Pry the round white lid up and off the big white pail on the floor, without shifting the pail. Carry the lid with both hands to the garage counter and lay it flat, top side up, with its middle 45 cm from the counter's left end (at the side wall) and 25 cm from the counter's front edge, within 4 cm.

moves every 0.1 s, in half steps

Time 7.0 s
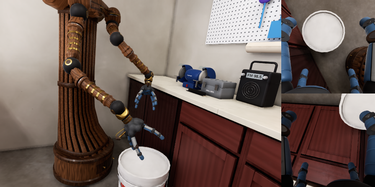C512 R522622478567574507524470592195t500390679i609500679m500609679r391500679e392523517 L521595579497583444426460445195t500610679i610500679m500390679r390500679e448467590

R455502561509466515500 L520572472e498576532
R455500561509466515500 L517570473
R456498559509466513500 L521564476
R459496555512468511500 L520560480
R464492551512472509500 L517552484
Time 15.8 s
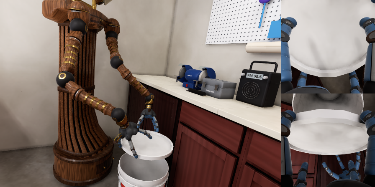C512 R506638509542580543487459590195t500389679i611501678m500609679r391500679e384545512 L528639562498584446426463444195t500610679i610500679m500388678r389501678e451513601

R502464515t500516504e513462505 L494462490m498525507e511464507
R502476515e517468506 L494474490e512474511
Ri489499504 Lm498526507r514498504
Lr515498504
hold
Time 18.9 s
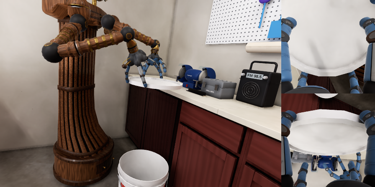C512 R507526519540581543485459590195t500390679i610499679m500609679r391500679e382503481 L528527574501584446428463441195t500610679i610500679m500390679r390500679e432439580

R501440608507494498500 L487440583e525466507
R498446611507494496500 L486444587493500502500m500529507r513500504e535468509
R495448612507492496500t500519504 L485448591493500502500e541466511
R495452614i488502503 L482454592495498505500r513501504e549440519
R494454616507494498500 L480456592r513501505e556432525
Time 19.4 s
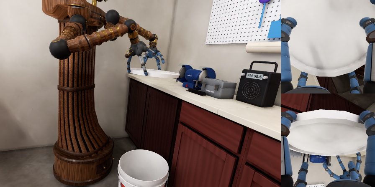C512 R506509548539581544482460590195t500390678i610500679m500609679r391500679e393497479 L526511603503584446430463439195t500610679i610500679m500389679r390499678e440428583

R494460618507492498500 L480458594495500503500m499530507e554454522
R492462618 L479462596495498503500r513502505e558470523
R492462618509494498500t500519505 L480464594e565440536
R492466618509492498500 L477468595495498503500r514502505e571436545
R492468620507492498500t500519506i488502504 L477468597e572460541
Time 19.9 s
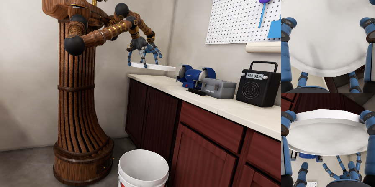C512 R505499576537581546479460589195t500390678i610500678m500609679r391500679e412490480 L522501631505584446432463436195t500610679i610500679m499389678r389500679e456414591

R492470620507492498500 L477470597495498503500m502531507e578480543
R492472620509492498500 L479472598495496503500r514501504e581484546
R493474620509492498500 L479476598493496502500e589484556
R493478620509492498500 L478480600493496502500e593484564
R493480622509492498500i488503505 L480482600493496502500e593484572
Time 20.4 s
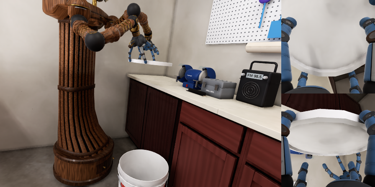C512 R503493604535581547474460588195t500389678i610499678m500609679r391500679e436482489 L517494661508584447435464433195t500610679i610500679m500389678r391500679e477409604

R495482623507492498500t500521506i488504505 L480484600493496502500m502531507e593486580
R497484623507492498500 L480486600493496502500e591488588
R499488622509490498500 L482490601493494502500m502532508e587490593
R501492622509490496500i488504504 L484494601493494502500r513502504e585494603
R503496623509490496500t500521506 L484496601493494502500e579498608
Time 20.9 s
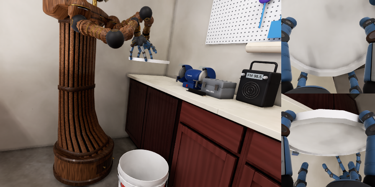C512 R503490631532581549469460586195t500389679i609499680m500609679r391500679e460474507 L514491688510584447439463430195t500610679i610500679m500389678r391499679e501405628

R505498623509490498500t500521506i489504503 L486500600493492502500m501533508r513503504e573502610
R512502621509488498500 L491506599493492502500e566508612
R516510620509488498500 L495512598493492502500m501534508e560516613
R521518617509488498500 L498518595494490500500r513503504e552522611
R528524613509486496500 L503526590494490500500r513503504e543522604
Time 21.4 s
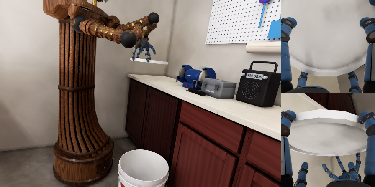C512 R508492664526581552461460583195t500389679i609500679m500609679r391500679e477471531 L514493722515584448446463425195t500610679i610500679m500389678r391499679e519408659

R536530609509486496500 L509532583494488500500m501535508
R542538602509486498500i490503503 L515540576494488498500r512503504e530532592
R548544593511486499500 L522546568494488498500e516506591
R553550588511486497500i491503503 L528552561494486498500e509504583
R555554583509486496500 L533554554494486498500m502536508e512528571
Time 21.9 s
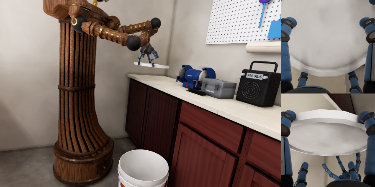C512 R520502686520581555452459578195t500389679i609500679m500609679r391500679e484474551 L519503744520584450454462419195t500610679i610500679m499389678r391500679e525412685

R559558575509486498500i491503503 L537560547494488498500e515546560
R564560570511486499500 L541562542496488499500e514548551
R565562567509486498500 L542564536494488498500m503536507e513550547
R565562560509486498500 L544564530495488497500r512502503e509548544
R562558557509488498500 L545562526495488497500e507544535
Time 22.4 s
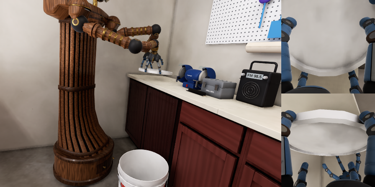C512 R541521703512581557442459571195t500389679i609500679m500609679r391500679e486478570 L532522761526584453466462414195t500610679i610500679m500391679r391502679e529424699

R555554551509488498500 L543556517495490497500r511501503e505544534
R548546546509490496500i491503502 L540548513495492497500e504540532
R539540541509492498500 L535542507495494497500r510500503e502532523
R532532537509494498500i492502502 L532536504495496497500m502534507r510499503
R524524533509494498500 L527528501495498497500
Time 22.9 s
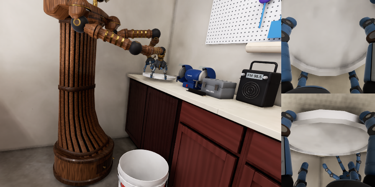C512 R556534712508581558437459566195t500390679i609501678m500609679r391500679e485480588 L543535769530584456474463411195t500610679i610500679m500391679r391502679e530433705

R515518529i492502503 L521520497495498497500m501533507
R506510524 L516514494r509498503
R495502519t500520505
hold
Lm501532507r509499504
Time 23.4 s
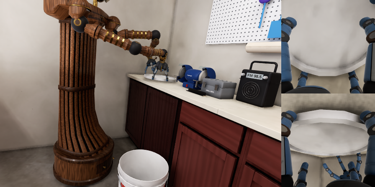C512 R560538714508581559436459565195t500391679i610500678m500609679r391500679e485480594 L546538771532584457476463410195t500610679i610500679m501391679r391501679e530435707

Rt500519505i491502504 Lr509499504
Rt500518505 Lm501532507
Lr510499503
R488496515 L502502486r510499503
R488500513i490502503 L500506484m501531507
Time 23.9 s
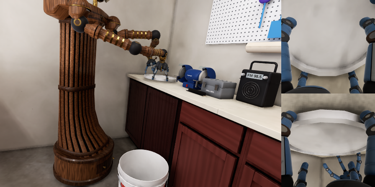C512 R560538714508581559436459565195t500391679i611500679m500609679r391500679e485480594 L546539771532584457476463410195t500610679i610500679m500391679r390500679e530435707

R488504513t500517504 L500508484
R488504513 L502508486
R488504515 L502508486r509499503
R488506515 L500508485
R488506513t500517505 L500508485m500531507
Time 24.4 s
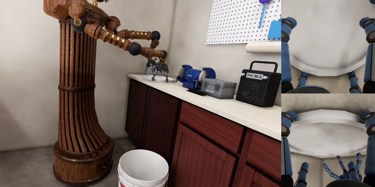C512 R560541714508581559436459565195t500391679i610500679m500609679r391500679e484481594 L546541771532584457476463410195t500610679i610500679m500391679r391500679e530437707

R488504513t500516505 L502510486
R488504513i490502504 L502510484
R488504513i490502503 L500510484
R490508514i490501503 L500512485e499508512
R496498499500500500500 L498498499500500500500r508499502e500502500
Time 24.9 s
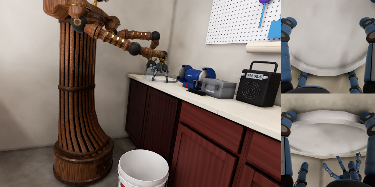C512 R560542714507581558436459565195t500392680i609502679m500609679r391500679e484481596 L545543771530585457476464410195t500610679i610500679m501392679r392501680e530438707

Lm499530507r507498502e501506498
Rt500513503i491499503
Rt500511503 Lm501519504r502499501
Rt500510502 Lm501517504r501500500
Rt500509502i491498503 Lm502516504r501500500
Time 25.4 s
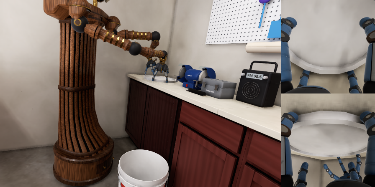C512 R561542713507582557436460566195t500393680i610501679m500609679r391500679e484481595 L546542772531586459477465409191t500610679i610500679m498399682r395499680e530439707

Rt500509502 Lm502514504r500501500
Rt500508502 Lm503513503r499501500
R493498502t500508502 L497500495m503511503r498502500
R494498498t500507502 L496500499m503510503
R498498493i491498503 L495500505m503509502r498501499
R501496488t500505502i493498503 L496498509m503507501r497500499
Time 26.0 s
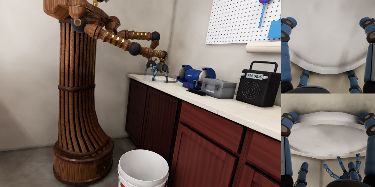C512 R561542712507581558436459565194t500395680i607501680m500609679r391500679e484481594 L545543773531585458476464410190t500610679i610500679m500400683r393501680e530439708

R501490488t500503501 L495490511m502503500
R501482488t500499500i498499501 L496482509m501499499r497499499
R501472490t500497499i500499500 L497472505m500494498r499499499
R498464491t500494498i504500498 L495464503m499489497
R492448492t500494498i506501498 L492448498m498489497e497470497
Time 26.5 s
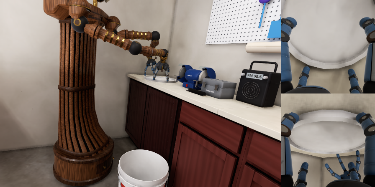C512 R562538710507581559436459565194t500396681i603498682m500609679r391500679e485480591 L545539775531585457476463410190t500610679i610500679m502400682r390500679e530437710

R488434491i506501498 L487434495e496458493
R477420484 L478420488e496454484
R468414479i502501499 L472414480e496454476
R461420475 L466420471e495456472
R455432476 L463432466e493458471
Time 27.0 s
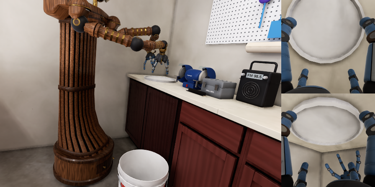C512 R556516706508581559436459565195t500391679i609500679m500609679r391500679e488472580 L539517771532585457476464410195t500610679i610500679m500391679r390500678e528423703

R454446478 L463446466e494468474
R458456481 L465456468
R463466484 L468468471
R469476486 L473476476
R480486491 L483486485
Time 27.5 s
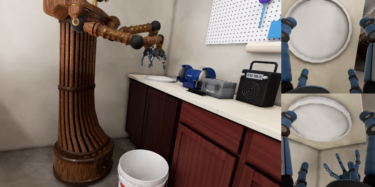C512 R546506701508581559436459565195t500390679i609500679m500609679r391500679e488469571 L532507764532585457476464410195t500610679i610500679m500391679r390500678e527415696

R491494496
hold
L498498499
hold
hold
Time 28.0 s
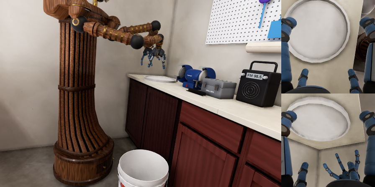C512 R545505700507581559436459565195t500390679i609500679m500609679r391500679e488469570 L531506763531585457476463410195t500610679i610500679m500391679r390500678e527415696

R495496497 L495496497
R493496494 L493496494
hold
hold
hold
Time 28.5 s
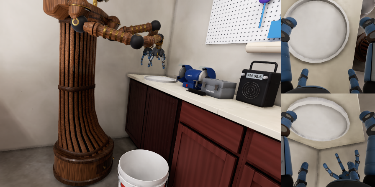C512 R544505700507581559436459565195t500390679i609500679m500609679r391500679e488469570 L530506762531585457476463410195t500610679i610500679m500391679r390500678e527415695

hold
hold
hold
hold
hold
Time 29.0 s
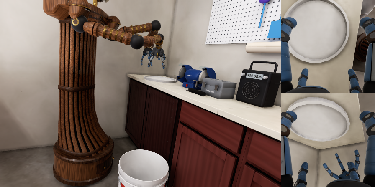C512 R544505700507581559436459565195t500390679i609500679m500609679r391500679e488469570 L530506762531585457476463410195t500610679i610500679m500391679r390500678e527415695

hold
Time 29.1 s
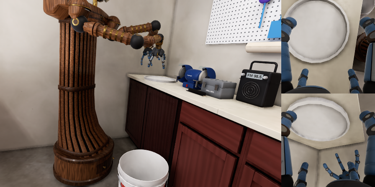C512 R544505700507581559436459565195t500390679i609500679m500609679r391500679e488469570 L530506762531585457476463410195t500610679i610500679m500391679r390500678e527415695

hold
hold
hold
hold
hold
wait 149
done
